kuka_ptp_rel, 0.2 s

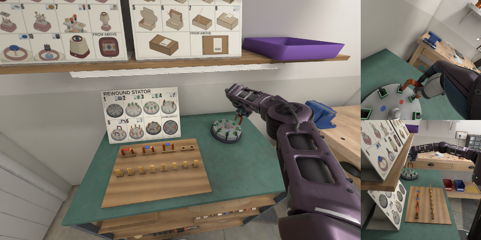R joints 97 35 -117 45 70 -78 109, 637 -422 999, 17 -3 -99, -2 -100 3, 2, tips 12 29 105, 13 49 106, 6 37 55, -9 35 50, -18 34 45. Torso joints 686. Base. Head -7 39. Camera 137 -14 1417, 77 -10 -64, -13 -99 0

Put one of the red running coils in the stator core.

PTP_REL {A1 -1.91, A2 -0.98, A3 0.42, A4 -2.83, A5 -0.05, A6 1.11, A7 -0.19}
GRIP(0.0)
SET_thumb({thumb_x -0.8, thumb_y -1.5, thumb_z 0.0})
SET_middle({middle_x 0.0, middle_y 0.0, middle_z 1.2})
SET_ring({ring_x 0.0, ring_y -1.0, ring_z 0.2})
SET_little({little_x -0.5, little_y 0.2, little_z 1.0})
